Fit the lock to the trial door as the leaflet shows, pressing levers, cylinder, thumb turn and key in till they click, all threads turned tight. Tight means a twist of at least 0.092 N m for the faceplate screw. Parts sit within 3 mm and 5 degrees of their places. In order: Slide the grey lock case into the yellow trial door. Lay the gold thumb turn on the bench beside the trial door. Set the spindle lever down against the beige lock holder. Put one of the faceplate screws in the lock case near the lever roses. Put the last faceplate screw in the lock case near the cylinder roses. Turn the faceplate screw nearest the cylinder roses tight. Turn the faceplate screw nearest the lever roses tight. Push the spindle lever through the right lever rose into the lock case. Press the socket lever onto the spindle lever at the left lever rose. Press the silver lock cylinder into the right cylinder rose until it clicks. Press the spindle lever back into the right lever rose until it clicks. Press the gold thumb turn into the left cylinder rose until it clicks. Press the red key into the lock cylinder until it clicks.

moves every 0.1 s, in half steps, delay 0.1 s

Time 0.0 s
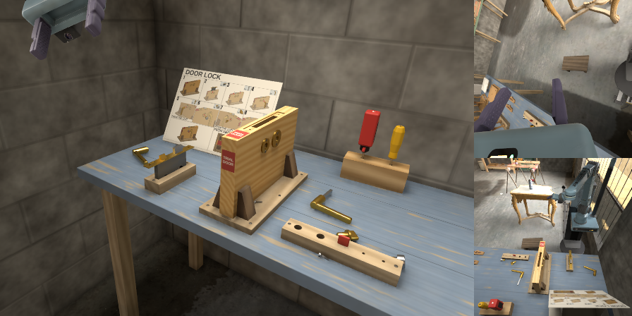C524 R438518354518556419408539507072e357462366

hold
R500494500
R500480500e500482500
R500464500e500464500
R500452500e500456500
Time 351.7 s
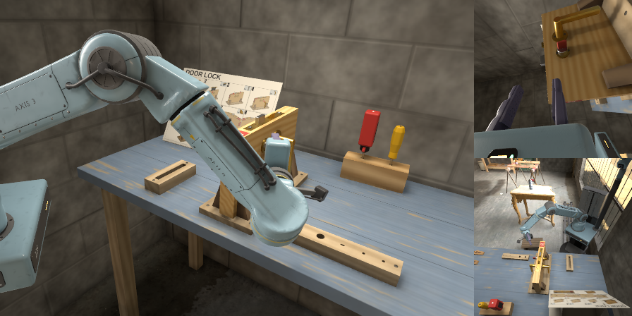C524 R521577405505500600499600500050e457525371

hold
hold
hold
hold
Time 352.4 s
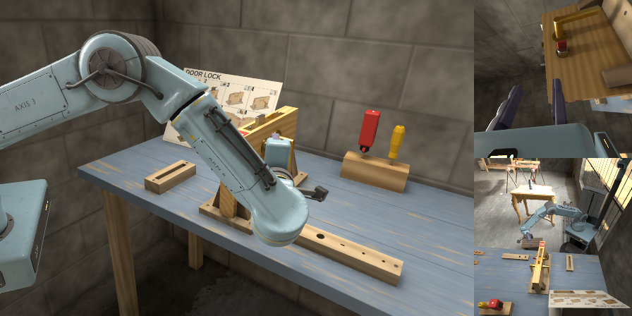C524 R521577405505500600499600500050e457525371

done
